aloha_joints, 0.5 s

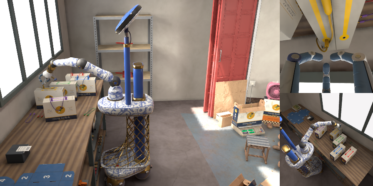R joints -9 53 -47 60 53 47 -88, 778 -157 247, 58 -10 -81, 56 78 30, 21, tips 0 -19 133, 17 9 133, -16 9 132. Torso joints 571. Base. Camera -35 2240 1039, -6 -93 -36, -100 7 -1
[-0.161, 0.922, -0.827, 1.053, 0.931, 0.824, -1.543, 0.15, 0.000, -0.019, 0.133, 0.017, 0.009, 0.133, -0.016, 0.009, 0.132, 0.571, 0.000, 0.000, 0.000]

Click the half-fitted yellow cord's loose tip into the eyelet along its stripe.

[-0.118, 0.897, -0.814, 0.997, 0.861, 1.118, -1.717, 0.15, 0.000, -0.018, 0.133, 0.016, 0.009, 0.132, -0.016, 0.009, 0.133, 0.571, 0.000, 0.000, 0.000]
